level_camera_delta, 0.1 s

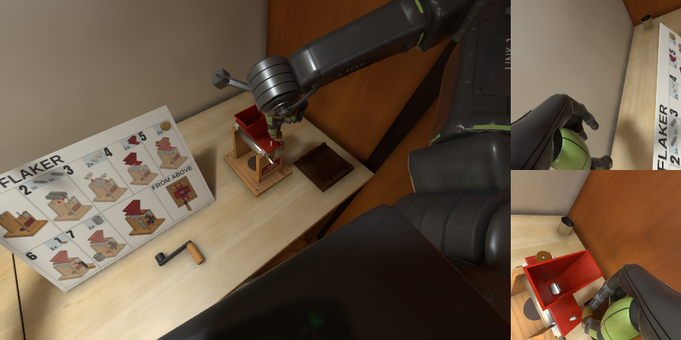R 53 397 385, 0 100 0, 39 0 92, 7, tips 16 30 124, 16 58 125, 7 45 62, -10 43 56, -22 41 51. L -515 289 278, -1 100 0, -23 0 -97, 25, tips 15 -19 125, 15 -74 125, 7 -43 74, -10 -41 66, -21 -39 60. Base. Head -29 56. Camera 1419, 0 83 56, 100 0 0

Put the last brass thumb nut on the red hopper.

R499501502497508504493t502513496i502490496m500500501r500500500l500500500 L500500500500500500499t500500500i500500500m500499500r500500500l500500500 B500500500
